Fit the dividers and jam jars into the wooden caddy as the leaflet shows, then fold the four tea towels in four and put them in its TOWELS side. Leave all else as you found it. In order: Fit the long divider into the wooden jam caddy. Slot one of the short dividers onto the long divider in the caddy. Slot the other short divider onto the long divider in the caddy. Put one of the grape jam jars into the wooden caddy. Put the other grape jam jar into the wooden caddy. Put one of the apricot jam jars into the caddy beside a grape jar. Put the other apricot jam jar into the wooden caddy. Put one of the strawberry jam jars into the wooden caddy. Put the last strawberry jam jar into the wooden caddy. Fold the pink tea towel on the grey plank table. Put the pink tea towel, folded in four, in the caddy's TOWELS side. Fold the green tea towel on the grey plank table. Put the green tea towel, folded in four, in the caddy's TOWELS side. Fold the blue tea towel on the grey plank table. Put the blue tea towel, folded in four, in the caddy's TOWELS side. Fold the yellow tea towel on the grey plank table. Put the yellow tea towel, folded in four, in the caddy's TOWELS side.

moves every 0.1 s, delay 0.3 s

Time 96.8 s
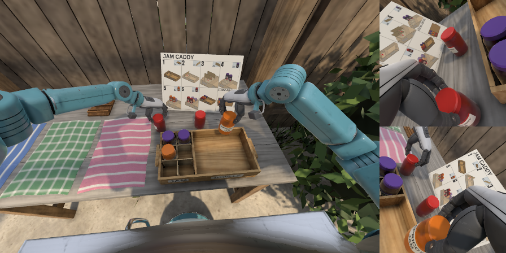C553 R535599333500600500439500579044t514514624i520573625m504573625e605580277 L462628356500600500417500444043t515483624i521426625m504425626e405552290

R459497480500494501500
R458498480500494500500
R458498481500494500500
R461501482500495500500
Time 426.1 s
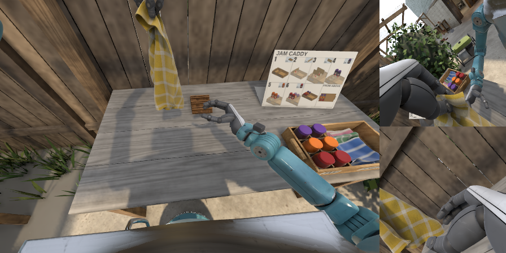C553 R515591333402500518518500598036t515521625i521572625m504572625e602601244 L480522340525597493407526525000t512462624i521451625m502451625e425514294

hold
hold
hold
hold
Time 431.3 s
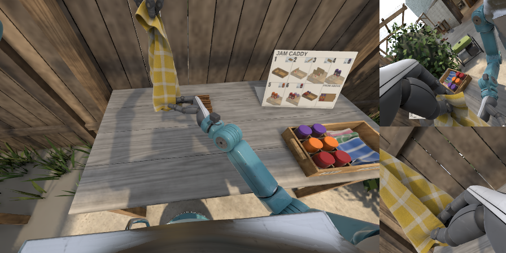C553 R485586337401500516516500599000t515536625i522551626m504550626e569612251 L480522340525597493407526525000t512462624i521451625m502451625e425514294

Ri496477488
Ri496477488
hold
Rm499488493
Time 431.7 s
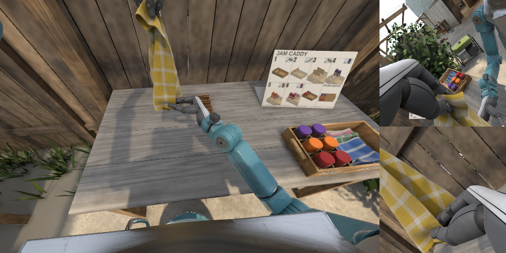C553 R485586337401500516516500599000t515537625i522549625m505549626e569612251 L480522340525597493407526525000t512462624i521451625m502451625e425514294

hold
hold
hold
hold
hold
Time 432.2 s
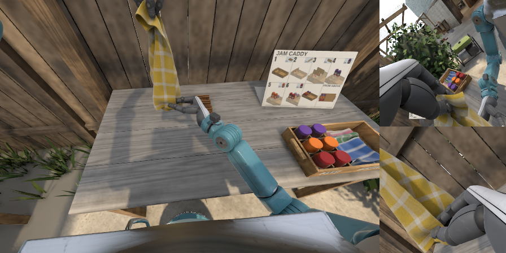C553 R485586337401500516516500599000t515537625i522549625m506549626e569612251 L480522340525597493407526525000t512462624i521451625m502451625e425514294

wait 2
R503497500500499497500 L499501499500499500500
R507494500500498495500e515496511 L498502499500497500500
R511490501500497492500e523492518 L497504499500494501500
R514488502500495489500e527487523 L497505499500491501500e477503494
R518484502500494486500 L496506498500489501500
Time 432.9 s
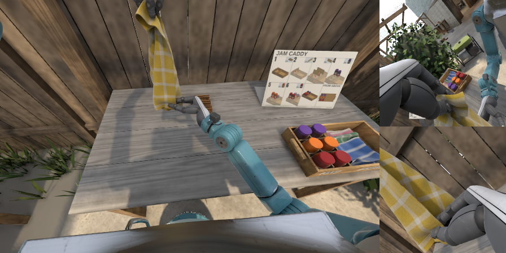C553 R485586337401501515515500599000t515537625i522549625m506549626e570612251 L480522340525597494407526524000t512462624i521451625m502451625e425514294

R520482502500493484500 L494507496500489501500
R520482502500493483500 L494508496500488501500
R520482502501493483500 L494508497500488501500
R520482502501493483500 L494509497500488501500
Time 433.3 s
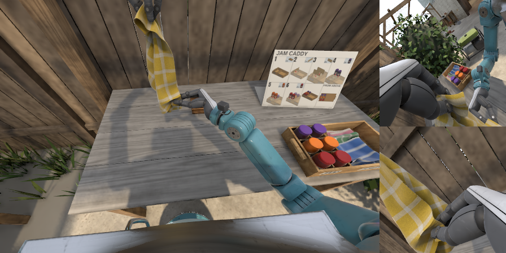C553 R491581337402516509509498600000t515537625i522549625m506549626e581607260 L478524340524597497404524513000t513462624i521451625m502451625e416515292

R520481502500493483500 L494508497500488501500
R520482502500493483500 L494508497499488501500
R520482502500493483500 L495508497500488501500
R520482502500493483500 L496508497500488501500e483499488
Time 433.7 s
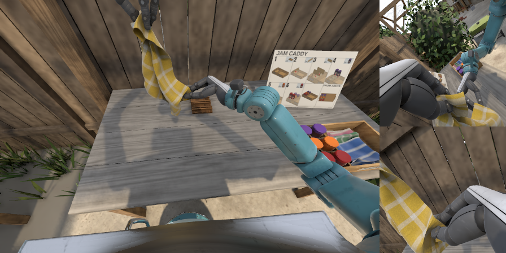C553 R500575338408540500499496600000t515538625i522549625m506549626e593594273 L476528338523597501403523497000t513462624i521451625m502451625e405518288

R519482502501493483500 L496508498499488500500e486496489
R516482502502494483500 L498510498498488500500
R512482502502494483500 L500511499497488500500
R510481502504495483500 L501511500496489499500
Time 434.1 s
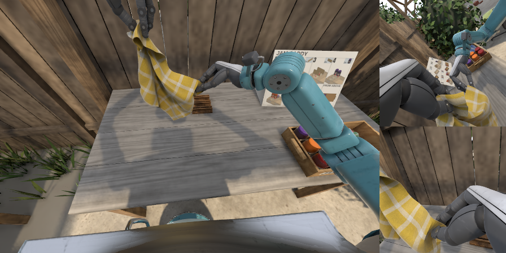C553 R509568338421561492488498599000t515538625i522549625m506550626e600580282 L473531337521598504404521479000t513462624i521451625m502451625e398518284

R508482502505495483500 L501512499496489499500
R507483502505496483500 L501513499496488499500
R506482502505496483500 L501512500497488500500
R506482502505496483500 L502512500497489500500
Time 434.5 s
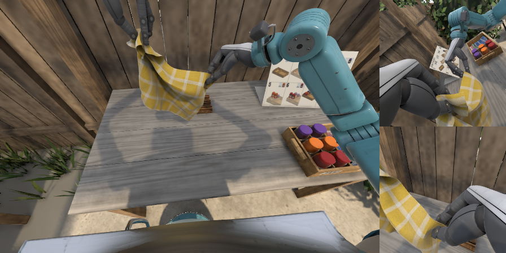C553 R515561338439578489480498598000t515538625i522549625m506550626e601568290 L473535337520598504409520463000t513462624i521451625m502451625e394518280

R507483502506495483500 L502512499496489499500
R507483502506495483500 L502512499496488499500
R507483502505496483500 L502512499496488499500
R506483502505496483500 L502512499497488500500
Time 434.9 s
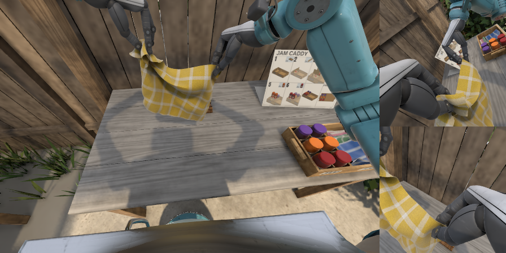C553 R519554339461592492473497596000t515538624i522549625m506550626e597556297 L474541336521598502417519447000t513462624i521451625m502451625e392518278

R506484502505495483500 L501512500497489499500
R506484501506495483500e494470504 L501512500496489499500
R506484501506496483500e498466501 L502512500496489498500
R506484501506496483500e498465499 L503511499497489497500e499495497
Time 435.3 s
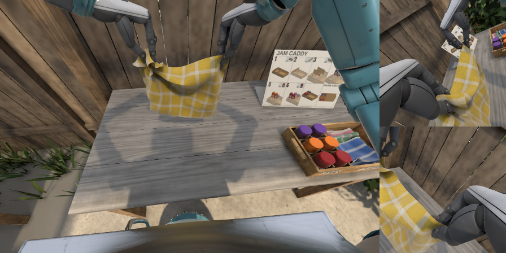C553 R523548340485599497466497594000t515538624i522549625m506550626e593546301 L475546336522598500428516433000t513462624i521451625m502451625e390517277

R505485501506496484500e497467498 L503512499497489496500
R502487500507495484500e495471498 L503511499496489496500
R500489499508495484500e494473498 L503512499496489495500
R498489499509495485500e494472496 L503511500497489495500
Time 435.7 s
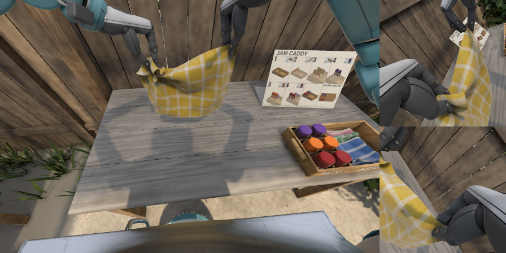C553 R526541341509599505460499591000t514539624i522549625m506551626e591533302 L476551336524597499440514421000t513462624i521451625m502451625e390516276

R497489498509496485500e494472495 L503513499497489495500
R497489498509496485500e492474495 L503512499496489495500
R498489499509496485500e493473493 L503511500496489495500
R498490499509495485500e495475492 L503511499496489496500
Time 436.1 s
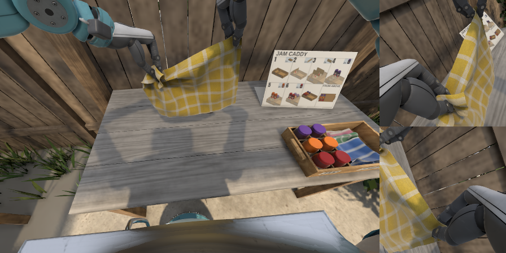C553 R527536342531593518453499588000t514539624i522549625m506551626e589521301 L477556336531595498454514412000t513462624i521451625m503451625e389516276

R498490498508495485500e493476492 L503511499497490496500
R499492498507496487500e493484495 L503511499497491496500
R499493499507497489500e495490497 L502509500498492496500
R500495500505498492500 L502507500498494498500
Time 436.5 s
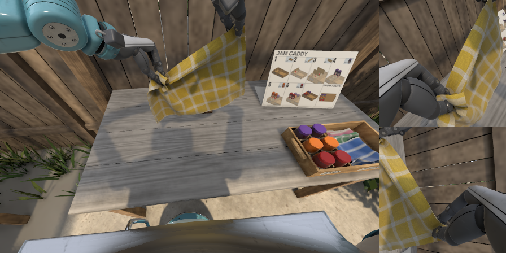C553 R527531342549581532448498585000t514539624i522549625m506551626e586510298 L479560335538593499469511406000t513462624i521451625m503451625e389517276

R500496500503498494500 L501505500498496499500
L500503500499498499500
R500499500 L499502500500499500500
R501499500
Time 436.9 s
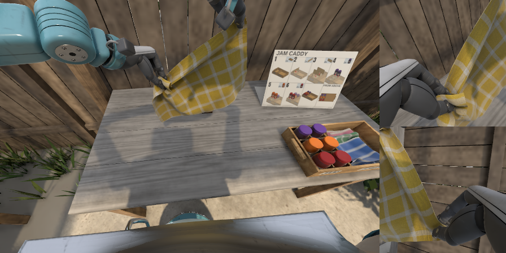C553 R527528342559569541443499582000t514539624i522549625m506551627e584505296 L480564335543590500481509402000t513462624i522451625m503451625e390518277

hold
L499500500
hold
hold
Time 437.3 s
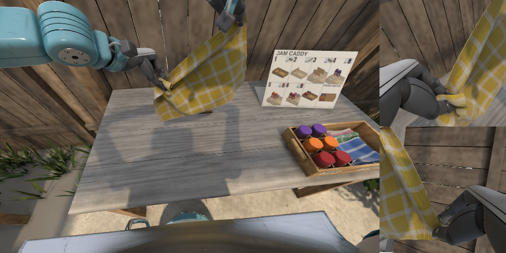C553 R527527342561567543442500582000t514539624i522549625m506552627e583504296 L480564335543590501483509402000t513462624i522451625m503451625e390519277

hold
hold
hold
hold
